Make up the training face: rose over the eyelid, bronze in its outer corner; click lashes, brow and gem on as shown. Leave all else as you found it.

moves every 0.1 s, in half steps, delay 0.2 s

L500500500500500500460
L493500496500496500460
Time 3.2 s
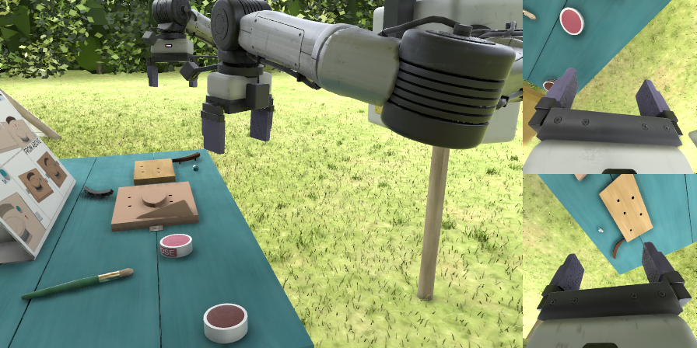C518 R443532532497599486401499517094e494512598 L488546424493599508567499574094e542517358

L483500489499492501460
L467500477497482503460
L448502465497472506460
L435504459496466507467
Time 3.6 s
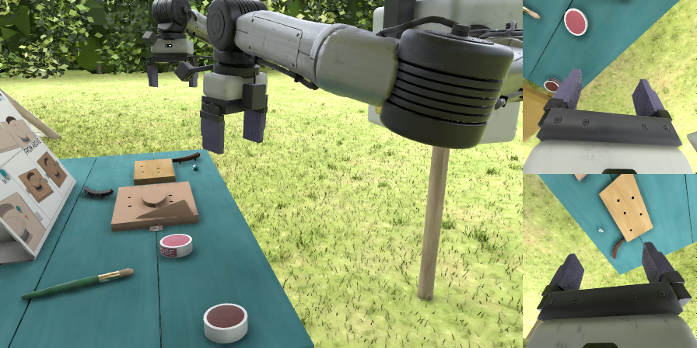C518 R443532532497599486401499517094e494512598 L486546422492599507564500577077e541517358

L429506456496464507500
L430510457497462509500
L433516457497460509500
L438520458497462509500
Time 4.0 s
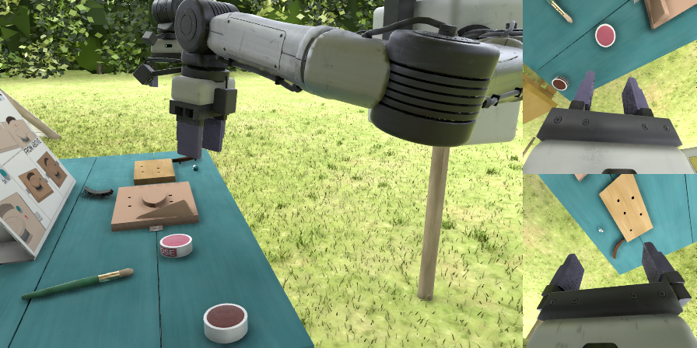C518 R443532532497599487401499517094e494512598 L472547413486599502543504590041e539517360

L441522461498462511500
L443528464499462513500
L446532467500462511500
L451536468500462511500
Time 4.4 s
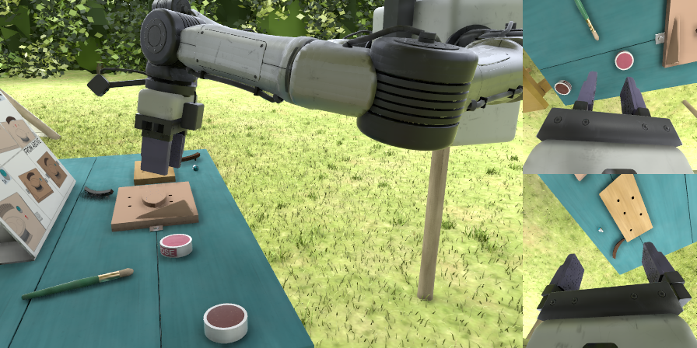C518 R443532532497599487401499517094e494512598 L460550406481598497519507598040e536519362

L452540469499462513500
L457544473501462514500
L461548475503462514500
L464552474503462514500
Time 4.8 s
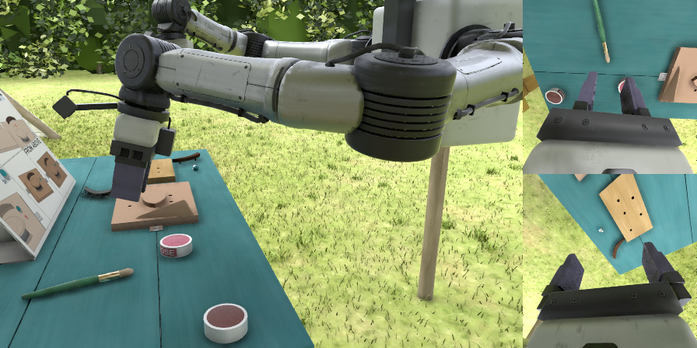C518 R443532532497599486401499517094e494512598 L448559398474596490488507599040e533522365

L467554477503466514500
L474544484502472513500
L484532491500480508500
L491516495502490504500
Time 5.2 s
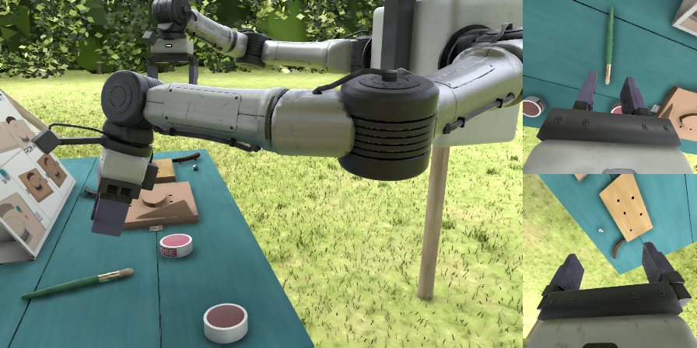C518 R443532532497599487401499517094e494512598 L441569393468594485462501593040e531528368

L496508499501496501500
hold
hold
hold
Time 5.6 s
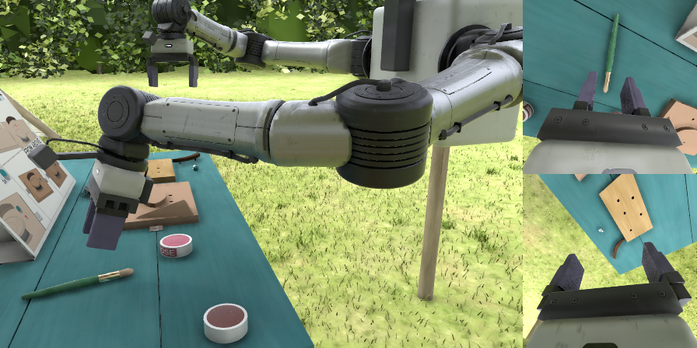C518 R443532532497599486401499517094e494512598 L439572392467593484456500590040e530530369

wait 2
L500502500501500496486
L500508500504500490500
L500516500509500481500
L499522499513500474500
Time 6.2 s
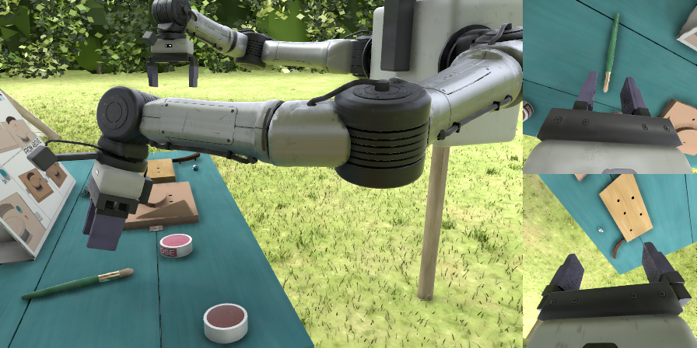C518 R443532532497599486401499517094e494512598 L439573392468593484455500590040e530530370

L497526500516498471500
L499528501516498471500
L501530501513500474500
L500532500510500477500
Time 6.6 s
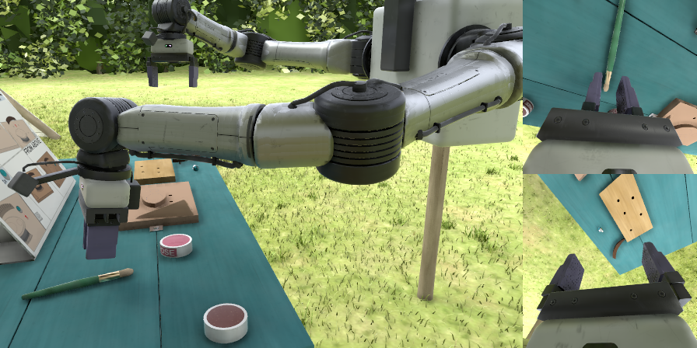C518 R443532532497599487401499517094e494512598 L439578392487599494455500589026e525531375

L500534500506500484500
L499534501504500493500
L500528500
L501518499
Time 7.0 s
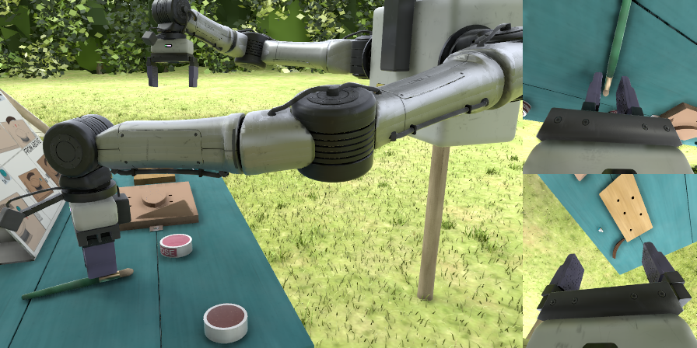C518 R443532533497599487401499517094e494512598 L439585392501600501455500589026e520533384

L501508499
hold
hold
L500500500500500500474
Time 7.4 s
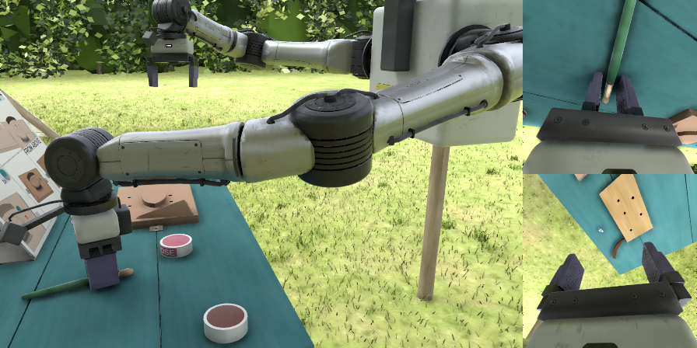C518 R443532532497599486401499516094e494512598 L439588392501600501455500589026e520535385

hold
hold
hold
hold
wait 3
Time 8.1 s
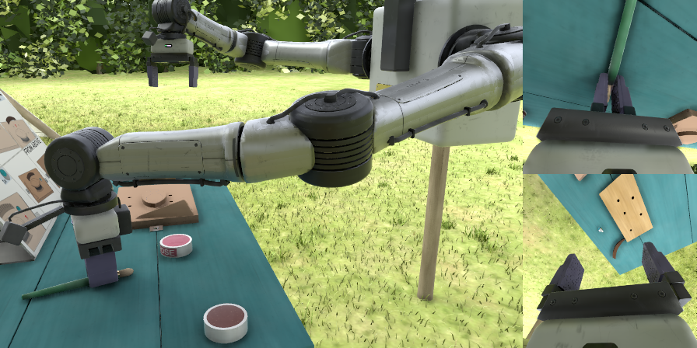C518 R443532532497599486401499517094e494512598 L439588392501600501455500589010e520535385

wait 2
L500492500
L500480500
L499460499
L500442500
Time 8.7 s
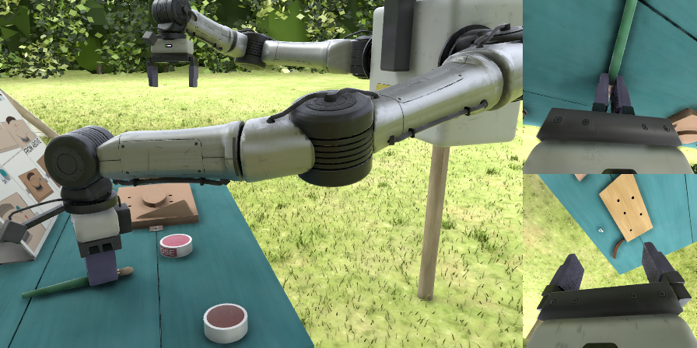C518 R443532533497599486401499517094e494512598 L439587392501600501455500589009e520535385

L502432504496498504500
L505434510492496509500
L511452518485492513500
L515468525481490521500
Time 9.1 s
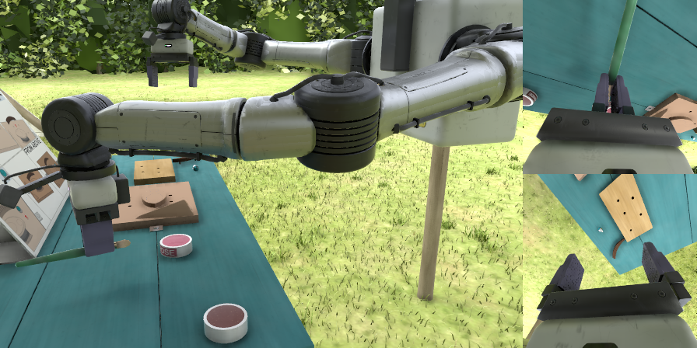C518 R443532532497599486401499517094e494512599 L439575393499600499454501589009e520530382

L518478530478490526500
L518482530477490528500
L517486532477488528500
L518488533478488529500
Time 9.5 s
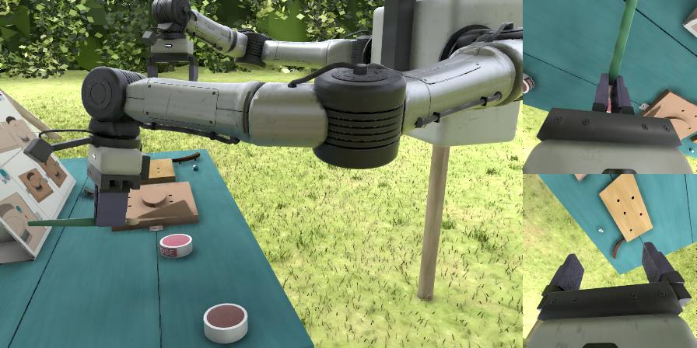C518 R443532533497599486401499517094e494512598 L442568397486598486448504585009e525527375

L520490535481490529500
L520492532481490529500
L520496535478490529500e500498500
L518498536480490530500
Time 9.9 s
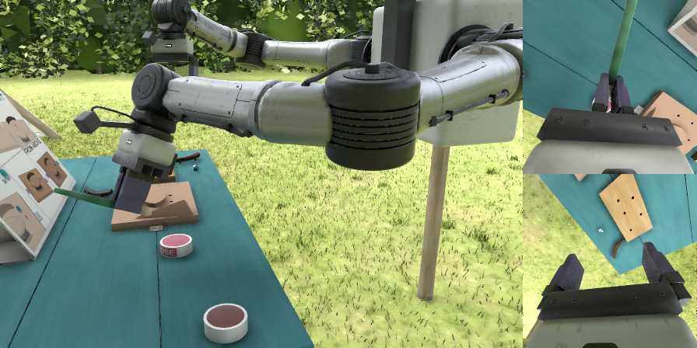C518 R443532533497599486401499517094e494512598 L446565404467589469440505580009e528526371

L518500536481492529500
L520502532483492528500
L515502525487494520500
L509502517492498514500
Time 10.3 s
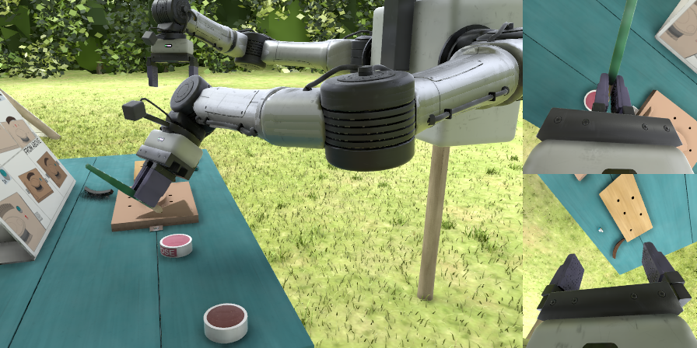C518 R443532532497599486401499517094e494512598 L450565412452575455434502575009e527527372

hold
L501500501499500501500
hold
L500500500
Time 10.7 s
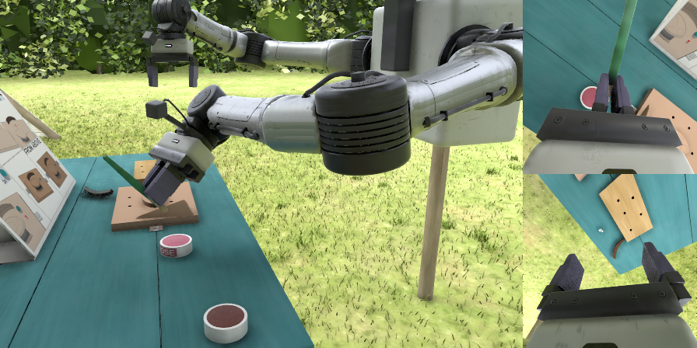C518 R443532533497599486401499517094e494512598 L452565415444565449432500573009e526529374

L500502500
L505508494
L509516487
L516526480
L522534477
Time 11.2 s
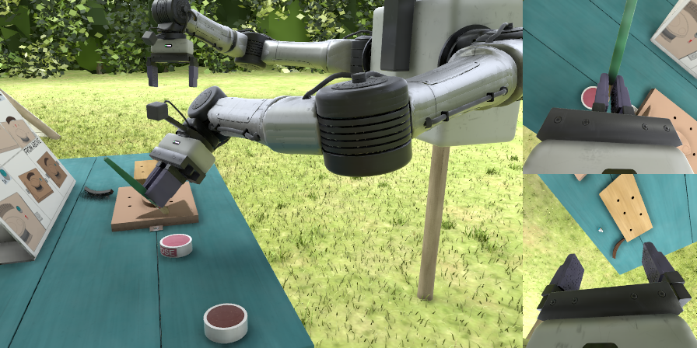C518 R443532533497599486401499517094e494512599 L453566415445565448432500573009e527529373

L518536481
L511530488
L504522496
L500514500
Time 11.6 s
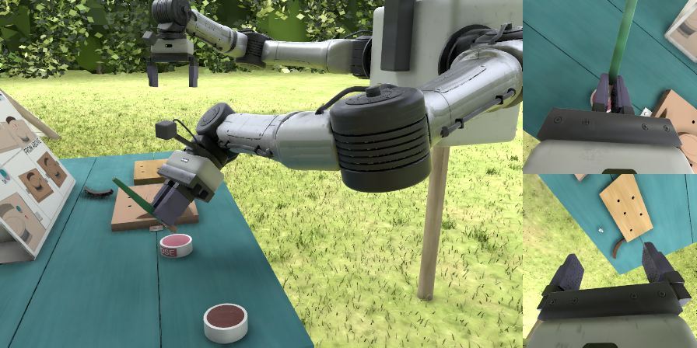C518 R443532532497599486401499516094e494512598 L457573410445565448432500573009e530532370

L500508500
L500504500
L500492500
L500478503
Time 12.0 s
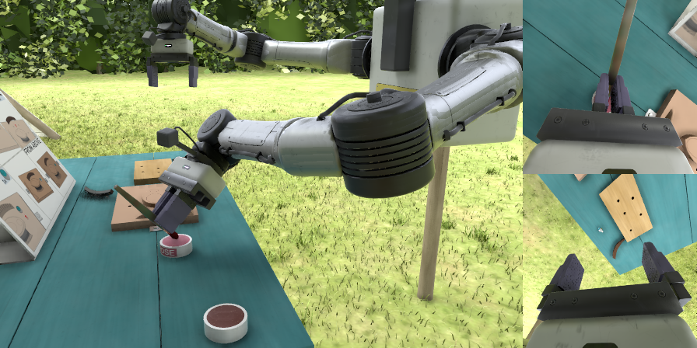C518 R443532532497599486401499517094e494512598 L457575410445565448432500573009e531533369

L495456512499502501500e490474505
L488444525499506501500e483464509
L477452555499512504500
L468468582496520507500
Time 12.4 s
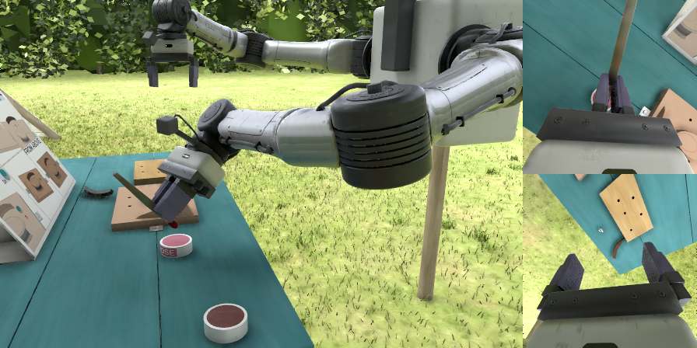C518 R443532532497599486401500517094e494512598 L457570411444565449432500574009e531531369

L463480602495524509500
L459488609495526509500
L457496611493526510500
L457500611495526512500e459500571
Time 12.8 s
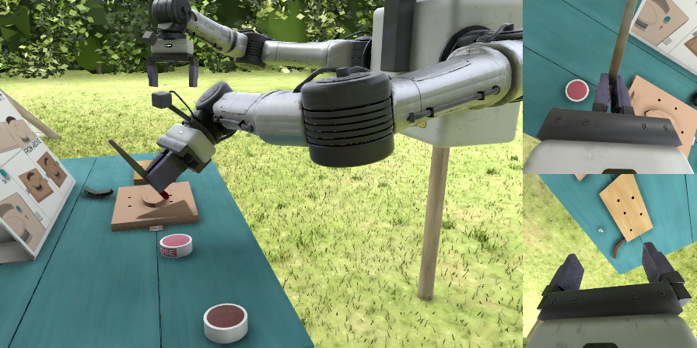C518 R443532533497599487401499517094e494512598 L450562430434561456444499583009e523528378

L460508608495526512500e463502572
L464510600493524510500e466494572
L473512576495518509500e473480559
L483508547497512506500e484480535
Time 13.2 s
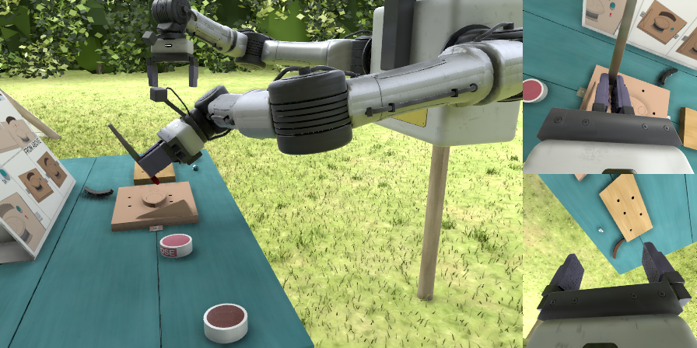C518 R443532532497599486401499517094e494512598 L442562450423554465458499591009e514528393

L491504519
hold
L500500500
hold
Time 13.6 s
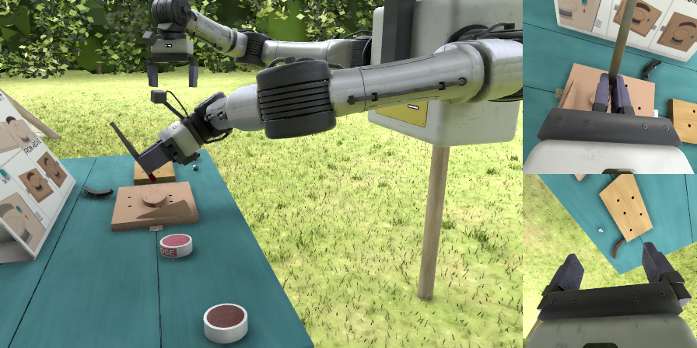C518 R443532532497599486401499517094e494512598 L438564461418550471467500594009e510525402

hold
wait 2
L490510505e496494510
L481520509e490486526
L472528515e490496532
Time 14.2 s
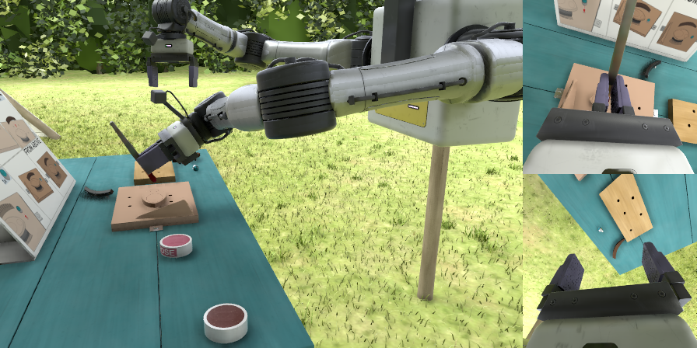C518 R443532532497599486401499516094e494512598 L438564462418550471467500594009e510525402

L472532515e493512529
L482532511e494510524
L494522503e496498513
L503508491e500488497
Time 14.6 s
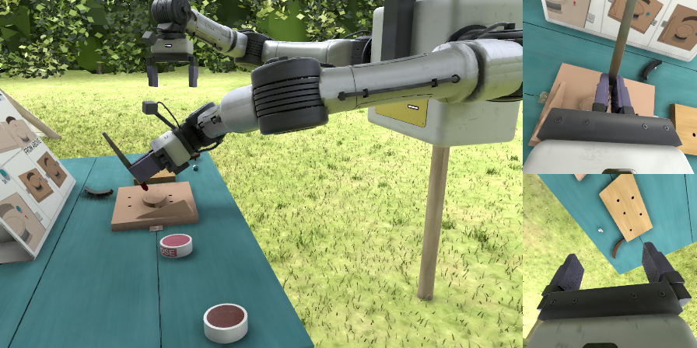C518 R443532533497599487401499517094e494512598 L432571464418550471467500594009e508525408

L505504483e501486490
L508504477
L510504474
L510504471
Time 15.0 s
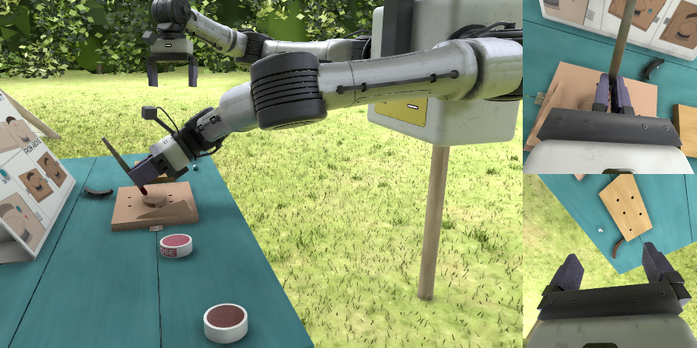C518 R443532533497599487401499517094e494512599 L432572463418550472467500594009e508523409

L509504473
L509504476
L510504477
L515504478
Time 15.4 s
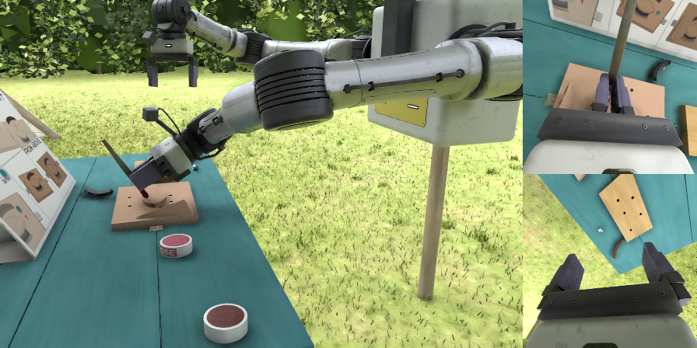C518 R443532533497599486401499517094e494512599 L434572459418550472467499594009e509523404

L518504481
L514504488
L506504497
L500504506
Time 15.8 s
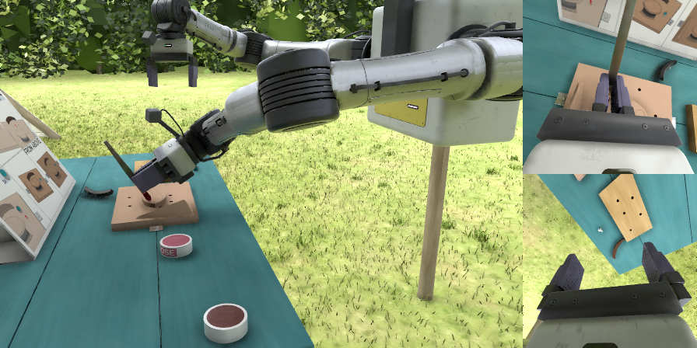C518 R443532533497599486401499517094e494512599 L436572455418550472467499594009e510522400

L496504516
L494504524
L491504530
L491504530
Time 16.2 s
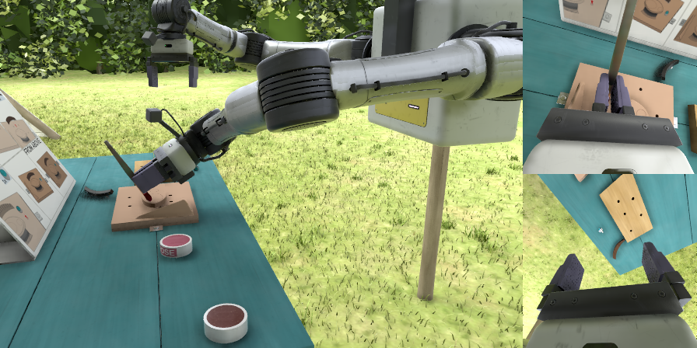C518 R443532532497599486401499516094e494512598 L436572455419550470466501594009e510522401

L493504529
L493504529e494502521
L491504530e492500526
L491504533
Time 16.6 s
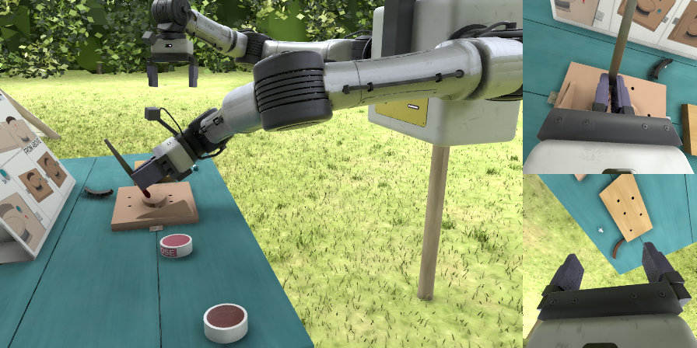C518 R443532532497599486401499517094e494512598 L435572460419550470467501594009e509523405

L491504533
L491504533
L494504527
L499504513
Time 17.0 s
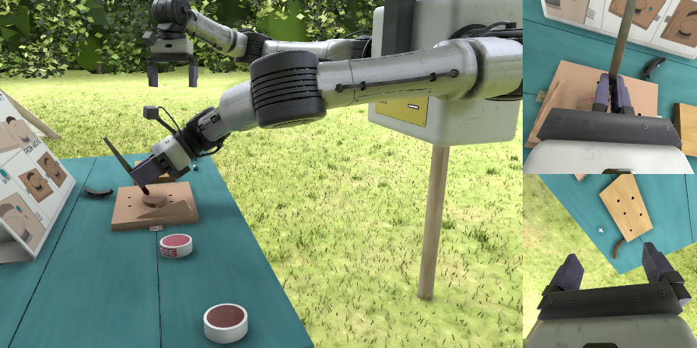C518 R443532532497599486401499517094e494512599 L433572465419550470467501594009e508523410

L506504497
L508504486
L509504478
L510504474
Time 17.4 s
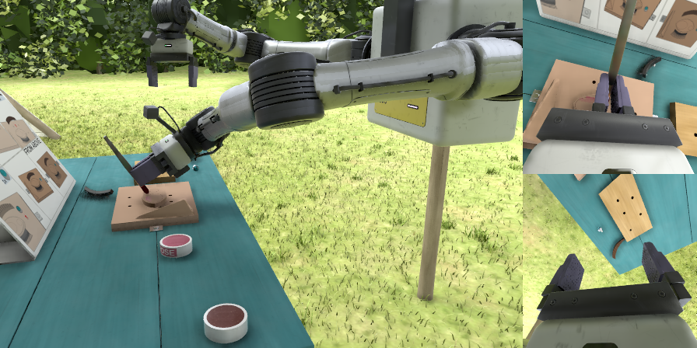C518 R443532533497599487401499517094e494512599 L432572466418550472467500594009e507524411

L510504474
L509504476
L509504476
L509504473
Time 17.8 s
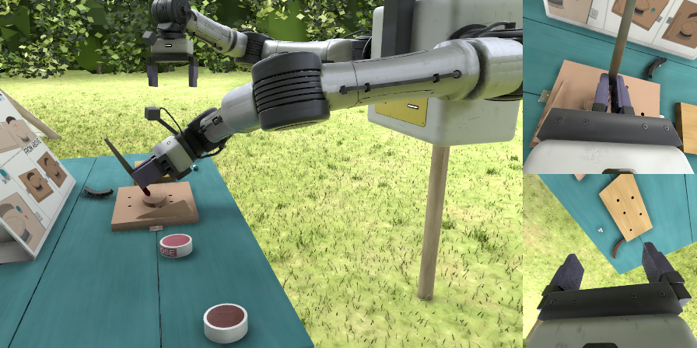C518 R443532533497599486401499517094e494512599 L434572462418550472467499594009e508523407

L510504471
L512504473
L512504475e506492481
L516504482
